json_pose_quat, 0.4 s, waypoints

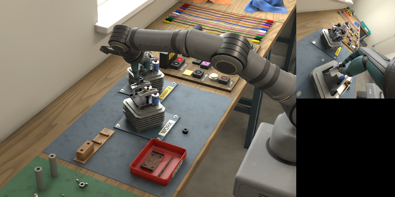R 561 -5 157, 0 0 -100, -17 -98 0, 5, tips 12 27 104, 13 51 106, 6 38 53. Base. Camera 9 1082 887, 36 -75 -55, -90 -44 2
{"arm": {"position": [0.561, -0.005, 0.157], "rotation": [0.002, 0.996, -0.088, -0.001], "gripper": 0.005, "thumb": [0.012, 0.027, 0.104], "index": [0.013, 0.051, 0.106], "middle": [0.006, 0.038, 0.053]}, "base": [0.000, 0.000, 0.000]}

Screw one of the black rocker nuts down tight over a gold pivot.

{"arm": {"position": [0.561, -0.004, 0.158], "rotation": [-0.001, 0.975, 0.223, -0.002], "gripper": 0.008, "thumb": [0.012, 0.025, 0.104], "index": [0.013, 0.054, 0.106]}}
